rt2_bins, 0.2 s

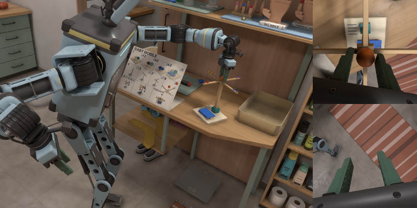R 116 -609 286, 39 25 -89, 55 -83 1, 42. L 632 266 254, 0 0 -100, 39 -92 0, 37. Base. Camera 436 -1163 900, -10 84 -53, 98 17 8

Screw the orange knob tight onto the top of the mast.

0 128 128 128 128 128 128 157 128 128 129 128 128 162 170 128 128 128
